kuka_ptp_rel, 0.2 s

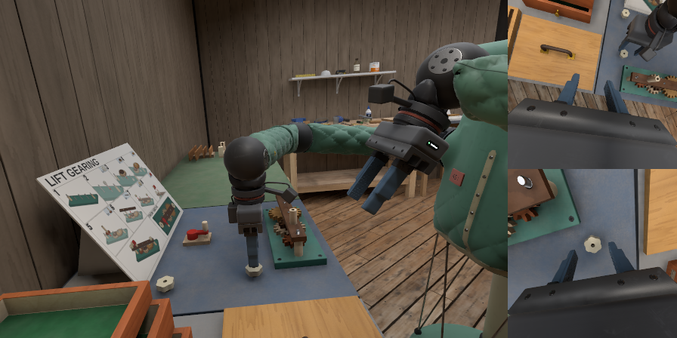R joints 97 3 -88 77 -84 94 -105, 785 240 57, 0 0 -100, 0 100 0, 58. L joints 104 76 -72 134 -97 93 59, 602 368 218, 57 3 -82, 5 -100 0, 47. Torso joints 474. Base. Camera 760 764 380, 2 -97 -25, -100 0 -7

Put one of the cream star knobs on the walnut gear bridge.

R: PTP_REL {A1 -0.36, A2 0.01, A3 -0.23, A4 0.07, A5 -0.29, A6 -0.32, A7 0.01}
